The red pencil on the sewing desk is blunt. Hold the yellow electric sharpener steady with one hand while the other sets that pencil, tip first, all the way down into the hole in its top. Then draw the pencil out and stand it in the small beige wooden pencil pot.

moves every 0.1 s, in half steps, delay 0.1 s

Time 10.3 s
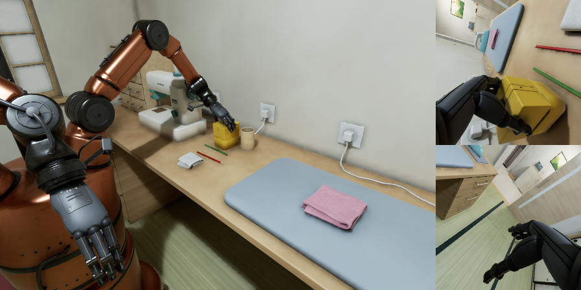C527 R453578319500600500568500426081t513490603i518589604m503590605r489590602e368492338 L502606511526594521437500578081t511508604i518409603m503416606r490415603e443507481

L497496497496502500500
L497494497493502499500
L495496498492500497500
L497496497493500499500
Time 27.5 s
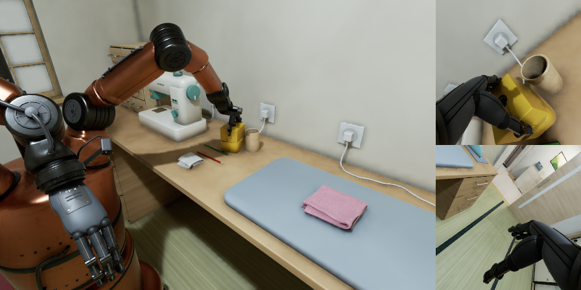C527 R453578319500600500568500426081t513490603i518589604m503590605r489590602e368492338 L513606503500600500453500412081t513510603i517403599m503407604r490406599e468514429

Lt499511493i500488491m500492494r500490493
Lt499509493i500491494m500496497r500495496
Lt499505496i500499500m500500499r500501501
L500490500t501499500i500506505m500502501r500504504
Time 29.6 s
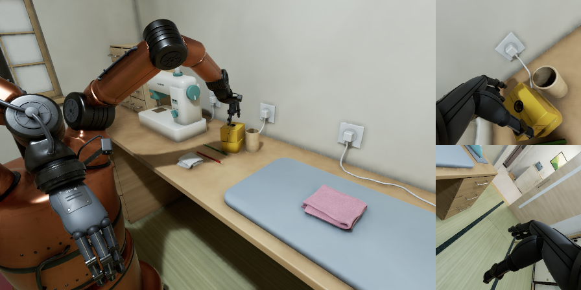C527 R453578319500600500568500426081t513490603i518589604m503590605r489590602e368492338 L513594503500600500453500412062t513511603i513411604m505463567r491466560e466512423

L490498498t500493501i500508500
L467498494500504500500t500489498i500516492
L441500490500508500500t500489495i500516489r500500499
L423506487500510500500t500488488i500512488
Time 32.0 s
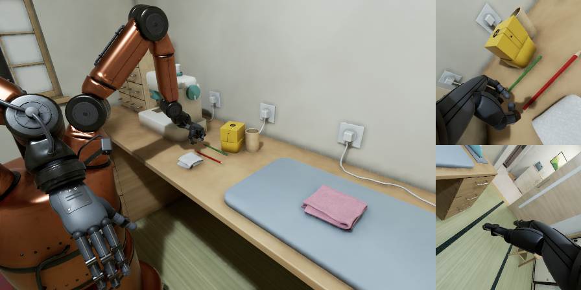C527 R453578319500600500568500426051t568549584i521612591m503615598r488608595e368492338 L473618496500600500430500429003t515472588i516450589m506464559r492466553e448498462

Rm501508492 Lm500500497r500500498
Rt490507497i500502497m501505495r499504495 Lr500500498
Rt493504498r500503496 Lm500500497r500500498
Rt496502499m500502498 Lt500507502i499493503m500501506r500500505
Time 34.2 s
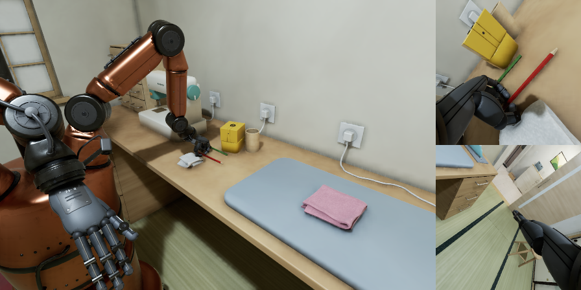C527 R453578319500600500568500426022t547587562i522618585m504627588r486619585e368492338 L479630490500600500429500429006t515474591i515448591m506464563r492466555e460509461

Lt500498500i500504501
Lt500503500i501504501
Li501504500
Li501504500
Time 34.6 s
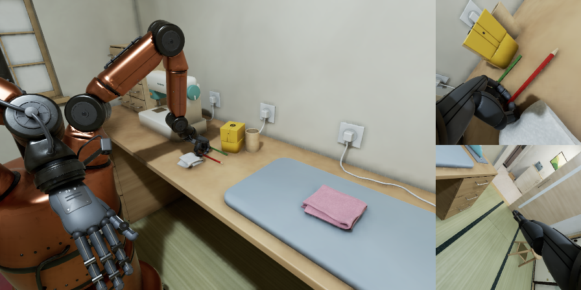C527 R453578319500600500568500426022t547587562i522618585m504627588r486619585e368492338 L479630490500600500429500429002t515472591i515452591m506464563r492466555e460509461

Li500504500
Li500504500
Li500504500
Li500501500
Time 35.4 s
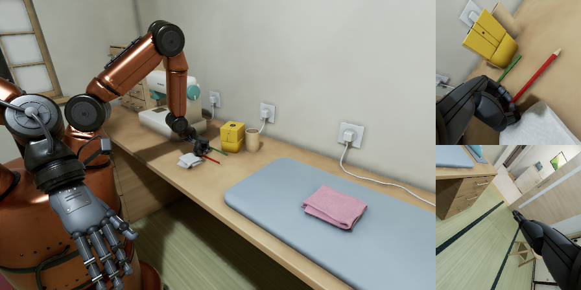C527 R453578319500600500568500426022t547587562i522618585m504627588r486619585e368492338 L479630490500600500429500429001t515474590i516458591m506463561r492466554e460510461

L500476500t501495499i501504498m500500497
L500464500i501505497r500500498
L498446501
L498430501t500495498m500500497r500500498
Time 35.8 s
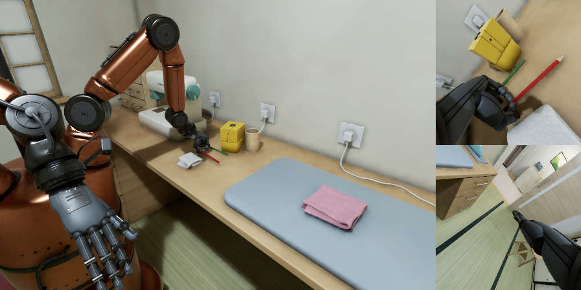C527 R453578319500600500568500426022t547587562i522618585m504627588r486619585e368492338 L479624490500600500429500429000t515473591i516458592m506463558r492466552e457505460

L500446500
L500478500
L500498500m500499498r500499498
L500500500
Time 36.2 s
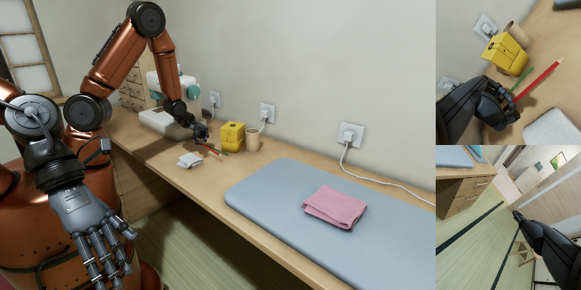C527 R453578319500600500568500426022t547587562i522618585m504627588r486619585e368492338 L479616490500600500429500429000t515473591i516458592m506463555r492466550e448496458

R499500503 L500496500
R499504524501496497500 L504476500506506499500t500496498i501504497r500499499
R502508556500490496500 L510452502514514498500m500500501r500499500
R504510581499484494500 L515432504521520498500t500496499
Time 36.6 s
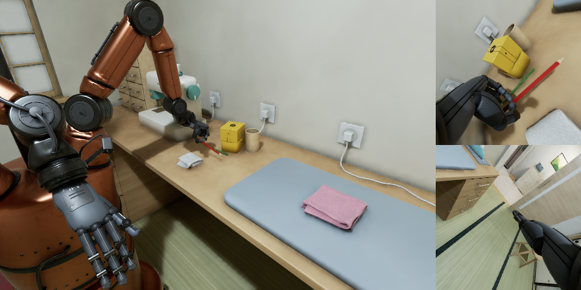C527 R453579323501600500569500428022t547587562i522618585m504627588r486619585e368492339 L479612490500600503427502432000t515473590i516458592m506462554r492465548e446494457

R505512598501482493500 L520422507524524496500m500501502r500500501
R507516603502482490500 L521422504527524497500
R507516603501480491500 L519428505527524497500t500497499i500503498r500501501
R507516603501480491500 L519434505527526497500m500500501
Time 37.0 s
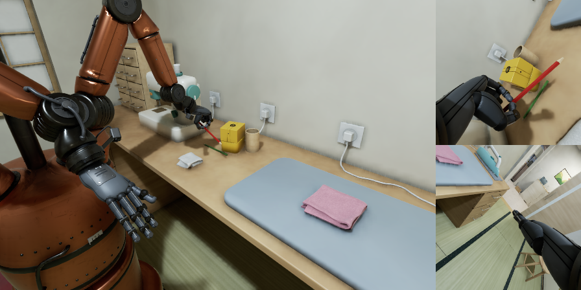C527 R454582344507600501578496438022t547587562i522618585m504627588r486619585e370490344 L484596492504598521417515446000t515472591i516458592m506463556r492465549e432486456

R505516604502480490500 L520438507527526497500
R507516603502478490500 L520446507527526497500r500500501
R509516603501478491500 L519454505527526497500
R510518605501478491500 L519460505527526497500
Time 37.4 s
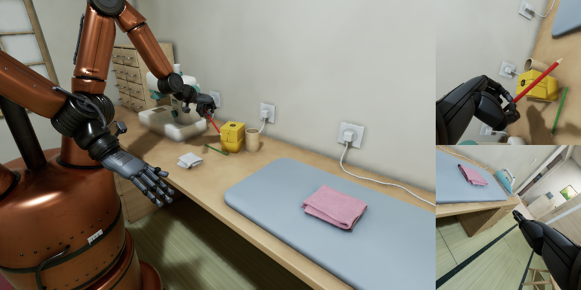C527 R456585366513599504587490451022t547587562i522618585m504627588r486619585e375490351 L488583494512591539409526468000t515472591i516458592m506463556r492465550e421482458

R511518602502478490500 L520464507527526497500
R511516602502476490500 L520470507528526494500
R511516602502476490500 L518476507526526495500
R514518603502476490500 L520482507527526497500
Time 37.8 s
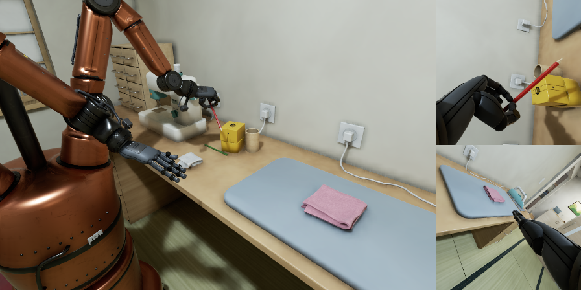C527 R459589389519598507593485466022t547587562i522618585m504627588r486619585e383493356 L493576495523581554406532492000t515472591i516458592m506463556r492465550e417482458

R514518603502476488500 L518482507527524497500
R515518602503474488500 L518484507527524497500
R516516604503474488500 L518484507527526497500
R517518601502474488500 L518486507527526497500
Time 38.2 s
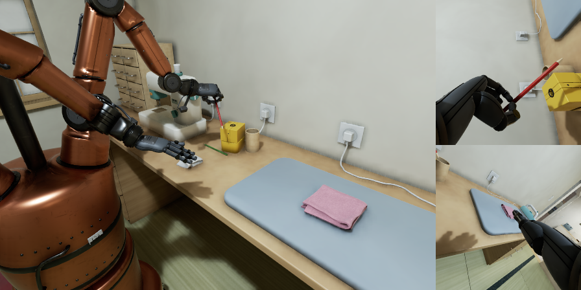C527 R462593411525596513596477484022t547587562i522618585m504627588r486619585e392499363 L497572497535569564407533516000t515472591i516458592m506463556r492465550e419482458

R519518601502472488500 L519486509526526495500
R521520600503470486500e538544538 L519488509526526495500
R522520597503470486500 L518490507527524497500
R523520599503468486500 L519490509527524497500
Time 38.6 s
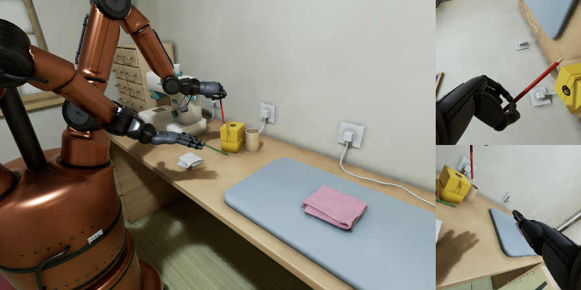C527 R466597433530593520595469504022t547587562i522618585m504627588r486619585e401508372 L502569499550554568413529540000t515472591i516458592m506463556r492465550e424483458

R525520598503468486500r499503497 L517492510527526497500
R526520596504468485500e532558534 L519494509526526495500
R529520592504468485500 L519496509526524495500
R527520584503468486500r500502498e533578510 L517498510527524497500
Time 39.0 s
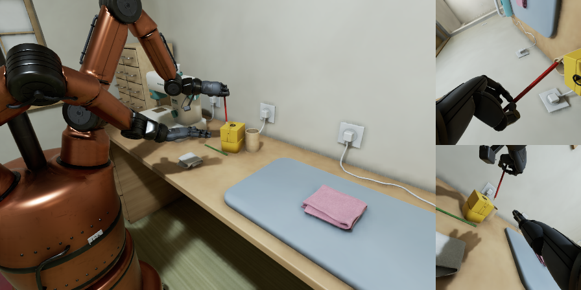C527 R472602455534589530588459525022t547587562i522618585m504627588r485621583e408520380 L506567501563539566423521561000t515472591i516458592m506463556r492465550e431486458

R525520574501468487500r500502498e545630463 L517498508525522498500
R527516567503470488500r500502497e544684435 L517500508523522497500
R536512559505470487500e524688459 L517500508523522497500e529512503
R541512556504472485500e504640505 L517502510524522496500e533524506
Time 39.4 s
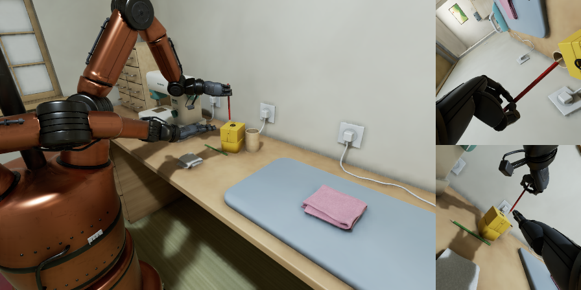C527 R477606472533586539576451543022t547587562i522618585m504627588r485622582e416546376 L510566503575527561435510576000t515472591i516458592m506463556r492465550e439490458

R542518563503474486500r500501498e495582550 L513502510521520498500e532524504
R544520566502480490500r500501499e491540580 L511502506516514497500e525518502
R541520561502490495500r500502498e488522594 L506500504508508499500
R533514547r500501498e482514580
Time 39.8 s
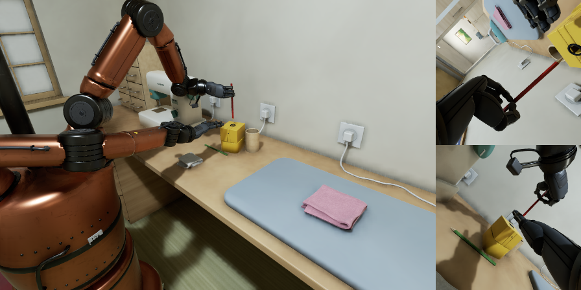C527 R486610485533583545563445555022t547587562i522618585m504627588r485621583e416565385 L514567504582517554446499584000t515472591i516458592m506463556r492465550e445494459

R519504524r500502497
R507500506502500499500r500501499
R502498499r500499500
Rr500499501
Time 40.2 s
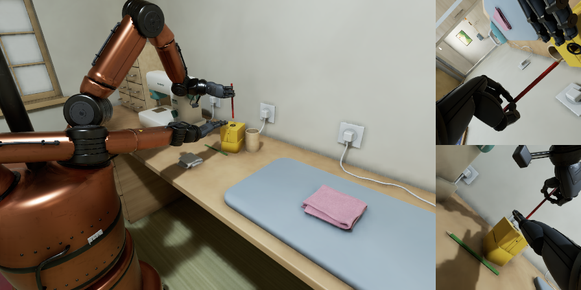C527 R489612490533582546563444554023t547587562i522618584m504627588r485623580e414567396 L514566504583518553446499584000t515472591i516458592m506463556r492465550e446495459

Ri501502497r500499501
hold
hold
R498498501 L500498500
hold
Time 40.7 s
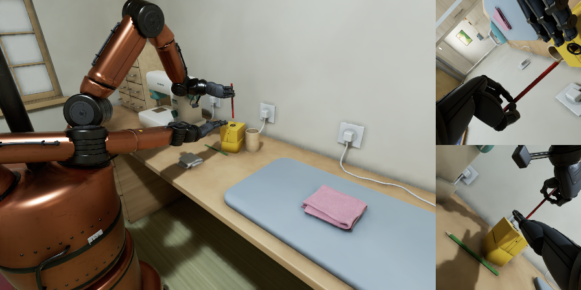C527 R489611490533582546563444554023t547587562i522618585m504627588r485622582e414567396 L514566504583518553446499584000t515472591i516458592m506463556r492465550e446495459

hold
R507516501498500501500
R514532503497500503500
R511536504
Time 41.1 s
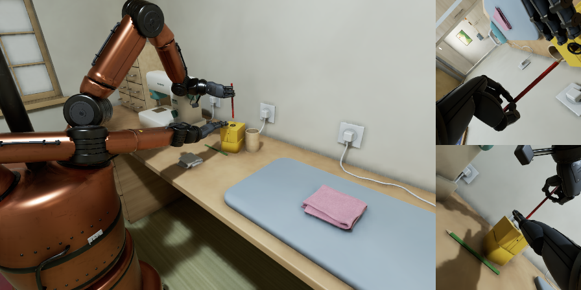C527 R490614490533583545563445555023t547587562i522618585m504627588r485622582e413568397 L514566504583518553446499584000t515472591i516458592m506463556r492465550e445495459

R503528503500500500500
R500516500m500502498
Ri500502498
Ri500501498m499501499
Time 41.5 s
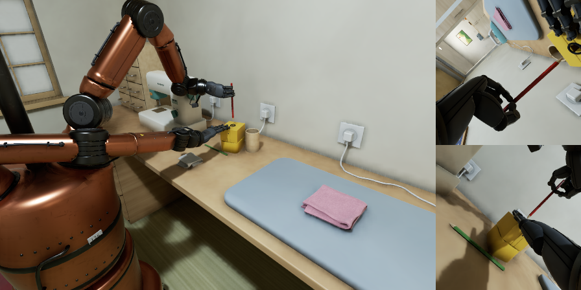C527 R491618491533583546563445555025t547587562i523620582m504629586r486623580e411571402 L514566504583517553446499584000t515472591i516458592m506463556r492465550e445495459

R497508499i499501498m499501498
Ri499498501r499497503
Ri499498502m499500499r499497504
Ri499500498m499500500r499496504
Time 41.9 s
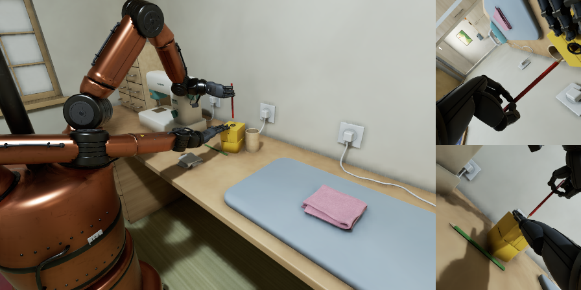C527 R491618491533582546563444555025t547587562i523620582m504630585r485623580e411572402 L514566504583517553446499584000t515472591i516458592m506463556r492465550e445495459

Ri499501497m499500499 L499512503
Ri500501497 L500522504
Ri500500497m499500499r500496504 L502526504
Rm499500498r500497504 L500526500
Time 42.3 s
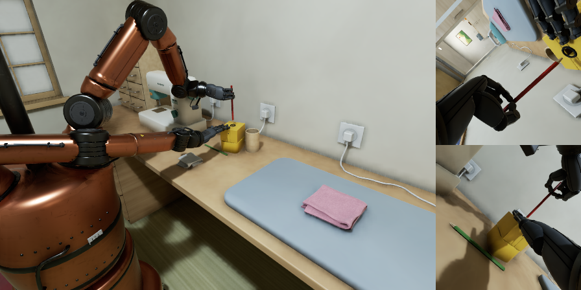C527 R491618491533583546562444555025t547587562i522621581m504630585r485623580e411572402 L513569505583518553446499584000t515472591i516458592m506463556r492465550e448497460

Ri500500498m499499498 L500532500
Ri500499501m499500497r499496505 L501538502499498503500
Rm500501496r499495506 L503542503
Ri500500501m500502496r499494507 L503542501499500503500
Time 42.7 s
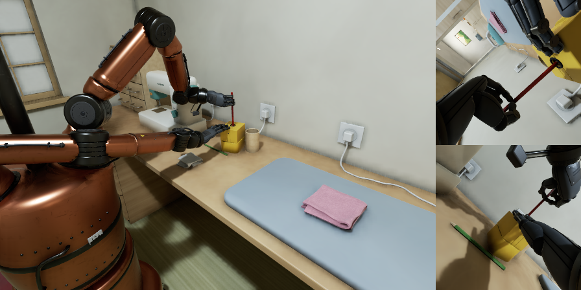C527 R491618491533583545563445555025t547587562i522621580m503630583r485624579e411572402 L514577505582519554446499584000t515472591i516458592m506463556r492465550e453502461

Ri500500501m500501500r499494507 L503544501499500503500
Ri500499502 L503542501499500503500
Ri500499502m501500502r499493507 L503532501
Rm501498504 L501524502
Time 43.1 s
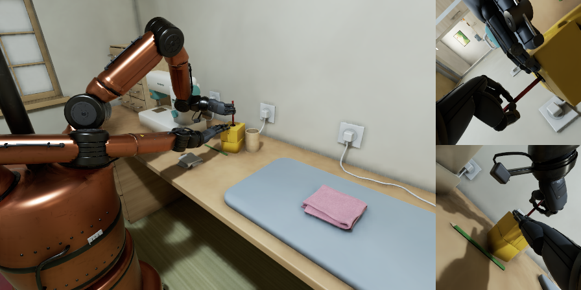C527 R491618491533583545562445555026t547587562i522621581m503631582r485624580e411572402 L514586505582520553446499584000t515472591i516458592m506463556r492465550e459509462

Rr499493508 L501514502
Rr499493508 L500508500
Rr499492508
Rm500499501r499493508 L500502500499500503500
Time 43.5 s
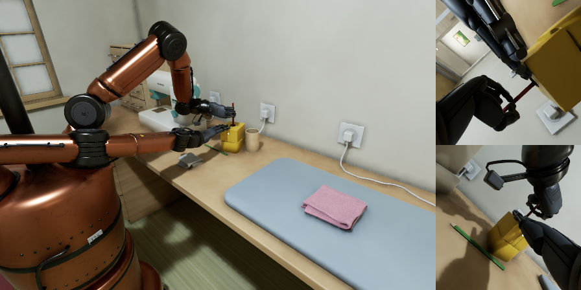C527 R491618491533583545562444555025t547587562i522621581m504630585r485623580e411572402 L514588505582520553446499584000t514472591i516458592m506463556r492465550e461512463

Rr499492508
hold
Rr499493507 Lt501498499i501503498m500500501
Rr499492508 Lt500499500i500501500m500500501
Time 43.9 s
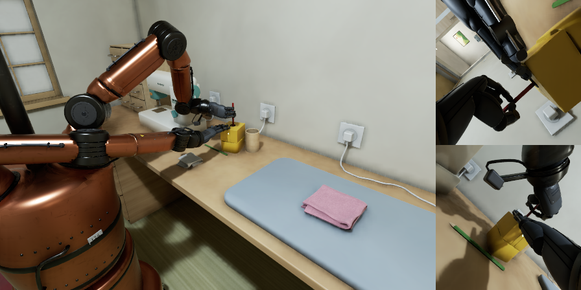C527 R491618491534582545562444555025t547587562i522620582m504629585r485623581e411572402 L514588505582521553446499584000t514472591i516458592m506463556r492465550e461512463

Lt500501500i500499500m500500499
Rr499491509 Lt500503500i499497500m500500499
Lt500506501i499495500
Lt499511499i498483499m500500502r500501502
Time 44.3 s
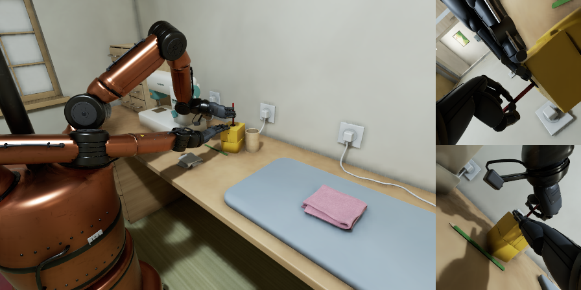C527 R492618491534582545562444555025t547587562i522620582m504629585r485622581e411572402 L514589505582521553446499584002t514474591i516456592m506463556r492465550e461512463

Rr499491509 Lt500507500m500499503r500501504
Lt500503500m499500505
Lr500500503
Rr499490509 Lt500499500m500501503
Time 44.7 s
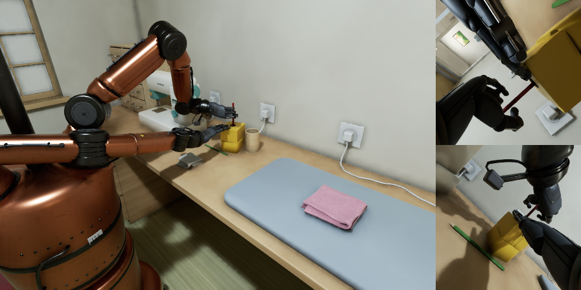C527 R492618491534582545562444555025t547587562i522620582m504629585r485622581e411572402 L514588505582521553446499584017t514482591i514440591m505463560r492466554e461512463

hold
Rr499490510 Lm500500501
Rr499490510
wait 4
L503502501
hold
hold
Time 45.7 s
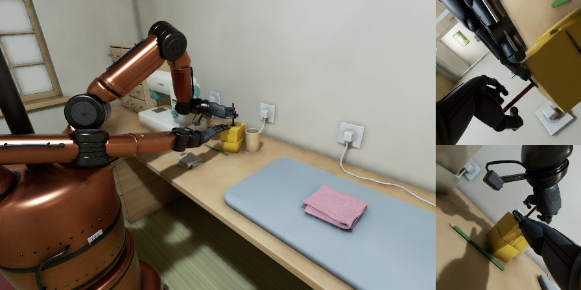C527 R492618491534582545562444555025t547587562i522620582m504629585r485622581e411572402 L515589505582521553446499584017t514481591i514440591m505464562r492466555e461512463

Rr498490510
hold
L500498500t501496500i501504501
Rr499489510 L502490504
L503480507t500497500i500502500
Rr499489510 L503474507t500498499i500502499
Ri500500499 L502478506t500499500i500502500
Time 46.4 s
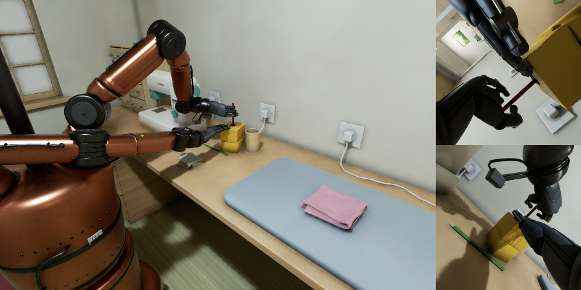C527 R492617491534582545562444555025t547587562i522620582m504629585r485622582e411572402 L515586506582521553446499584012t515478591i515443592m505464562r492466555e460510463

L501488502t500501499i500503499
Lt500500501i500501500
L500500500t500499499i500502499
Ri500500501 Lt500500501i500500501
Lt500496500i500504501
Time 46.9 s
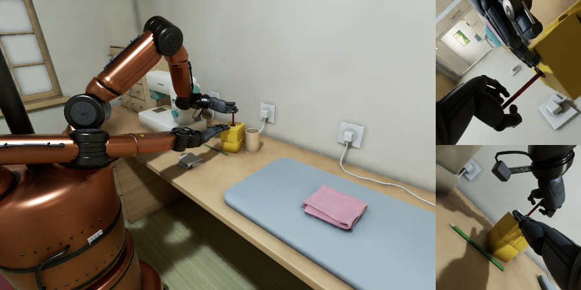C527 R492617491534582545562444555025t547587562i522620581m504629585r485622582e411572402 L515583507582521553446499584010t514477590i515445591m505464562r492466555e458508462

Ri500500501 Lt500496500
Lt500496500i501505500
Lt500497500i501506500
Li501506499
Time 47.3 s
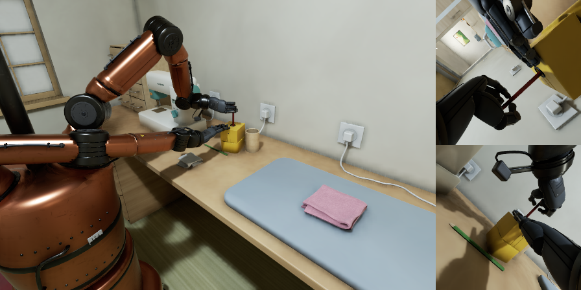C527 R492617491534582545562444555025t547587562i522620582m504629585r485622582e411572402 L515583507582521553446499584004t514473590i515449592m505464562r492466555e458508462

Ri500500499 Li500506500
Lt500503500i500505499
Lt500499499i500502499
Rr499490511 Lm500500498r500500498
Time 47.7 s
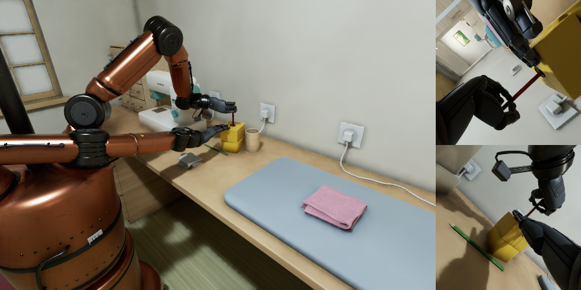C527 R492617491534582545562444555025t547587562i522620582m504629585r485622582e411572402 L515583507582521553446499584001t514473591i515454592m505464562r492466555e458508462

Lt500495498i500501499m500500497
Lr500500497
Li500502499m500500498
Lm500500498
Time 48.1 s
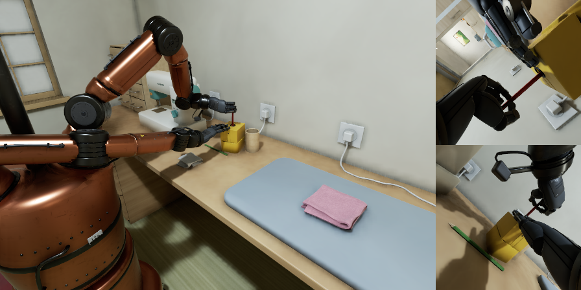C527 R492617491534582546562444555025t547587562i522620581m504629585r485621583e411572401 L515583507582521553446499584000t514471590i516455592m505464560r492466553e458508462

Rr499491509 L503498501r500499499
L503490501r500499499
L503478501
Rr499491508 L501458502
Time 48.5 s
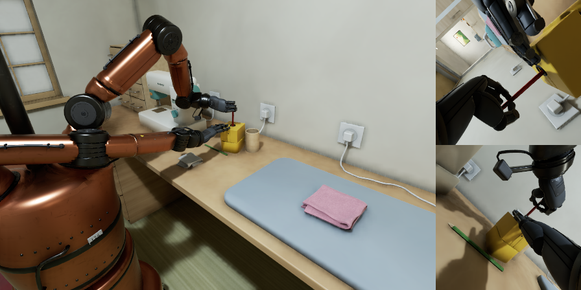C527 R492617491534582546562444555025t547587562i522620581m504629585r486621583e411572401 L515582507582521553446499584000t514471590i516455592m505463558r492465551e458507462

L503440501499500498500
Rr498491507 L503428501
R494512496 L505426502
R482500479e516498450 L513440499500494500500
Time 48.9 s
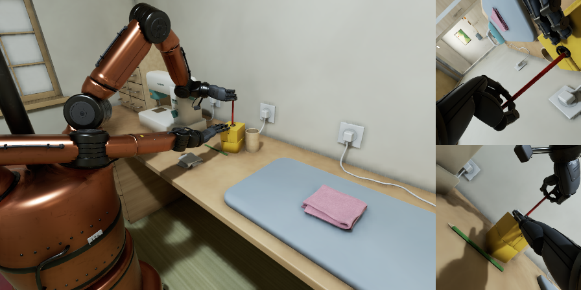C527 R492617491534582546562444555025t547587562i522620581m504629585r485621583e411572401 L516569507582521553446499584000t514471590i516455592m505464558r492465551e450499460

R471484454r498491507 L518458492500486500500
R467472427r499490508 L522476486502480499500
R469466413r501502498 L524488485502478499500
R473472407r501507495 L527498486502478499500
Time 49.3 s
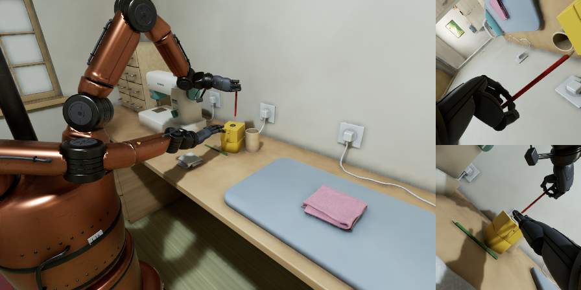C527 R486613480533583545563445555025t547587562i522620581m504629585r484612590e415572384 L520561506576520562437499577000t514471590i516455592m505464558r492465551e441491458

R478474403r501507494 L529500486502476499500
R482478401r501504497 L529504486502476499500
R485480400r501503497 L529508486502476499500
R488484401498500501500r500502498 L529514486502474499500
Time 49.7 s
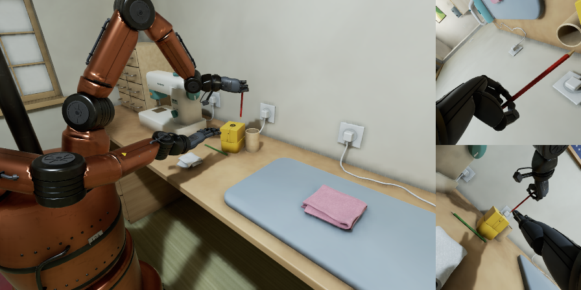C527 R482608459533583545563445555025t547587562i522620581m504629585r485620584e415570361 L526561503564519575424499565000t514471590i516455592m505464558r492465551e441490455

R488486401e470488410 L529518486501474497500
R490486400r500501499e466494415 L527518486501478497500
R491486404e464490422 L525518487500480500500
R493490418e470482439 L521518489500482500500
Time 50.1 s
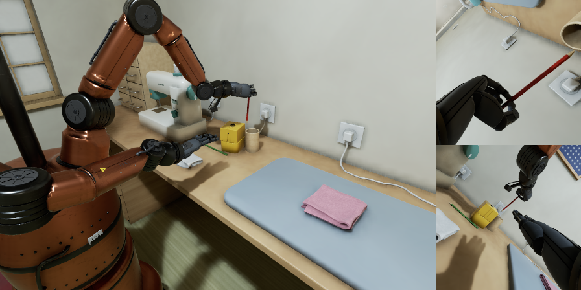C527 R480605437533583545563445555025t547587562i522620581m504629585r485622582e409568341 L531565501550517585414499551000t514471590i516455592m505464558r492465551e448493449

R497492436 L518516492502484499500
R498496466 L509512496502490499500
hold
hold
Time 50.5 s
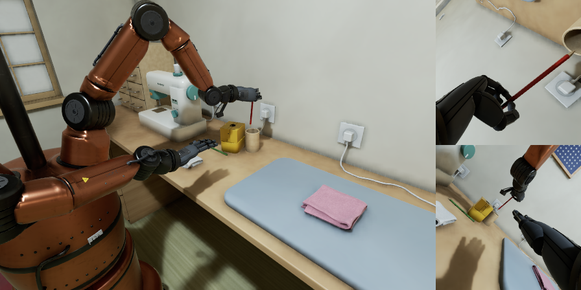C527 R479604426533583545563445555025t547587562i522620581m504629585r485622581e404564331 L534568499542517589409499542000t514471590i516455592m505464558r492465551e453497445

hold
R499500498 L497524503495500493500
L496550506492498486500t501498500
L501570508492498491500
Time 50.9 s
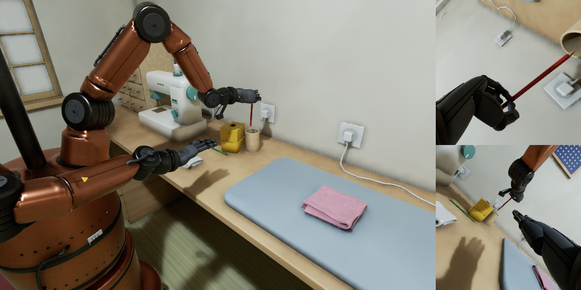C527 R479604426533583545563445555025t547587562i522620581m504629585r485622581e404564331 L534572500542517589409503542000t514471590i516455592m505464558r492465551e455498445

L507576506494500501500
L507574506496500506500
L509564505496500506500
L509550507495500509500
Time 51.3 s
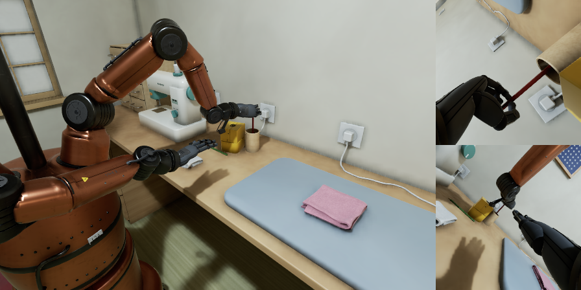C527 R479604426533583545563446555025t547587562i522620581m504629585r485622581e404564331 L535587501542521588409505542000t515471591i516455592m505464558r492465551e465510444

L509536507495500509500
L505518502
hold
R500498500
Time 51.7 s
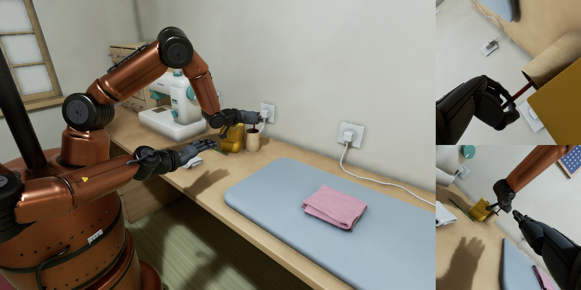C527 R479604426533583545563446555025t547587562i522620581m504629585r485622581e404564331 L537594502541525588409502542000t515471591i516455592m505464558r492465551e469515444

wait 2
Lt500499500i500501500
Lt500501500i500499500
Lt500503500i500497500
Lt500505500i499495500
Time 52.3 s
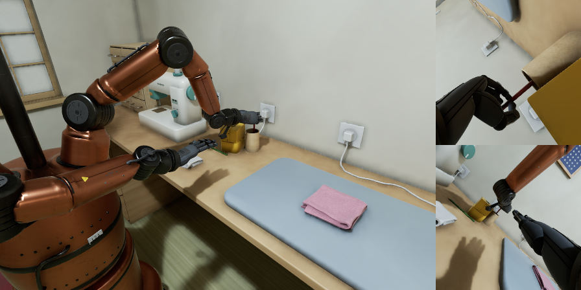C527 R479604426533583545563446555025t547587562i522620581m504629585r485622581e404564331 L537594502541525588409502542000t514472591i516455592m505464558r492465551e469515444

Lt499512499i498484499m500500502r500501502
Lt499509500i498487500m500501503r500501503
Lt500505500r500501503
Lm500500503r500500502
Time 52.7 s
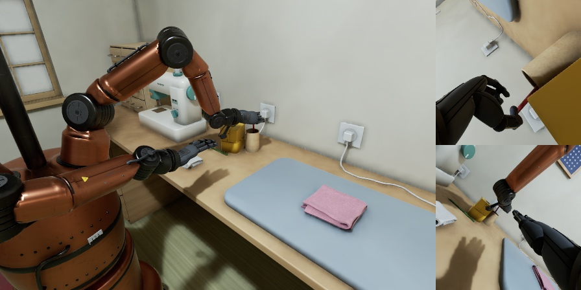C527 R479604426533583545563446555025t547587562i522620581m504629585r485622581e404564331 L537594502541525588409502542016t514481590i514442591m505464559r492466553e469515444

Lm500499502
L497498497r500500501
L489490479
L481480460497498499500
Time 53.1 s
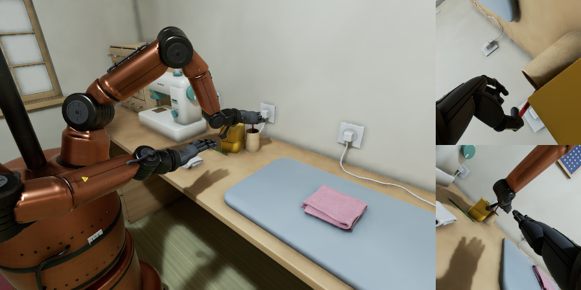C527 R479604426533583545563446555025t547587562i522620581m504629585r485622581e404564331 L536594502541525588409502542018t514482591i514439592m505464562r492466555e469515444

L478472459489490496500
L482470468480482493500
L485472476475476493500
L488472481473474492500
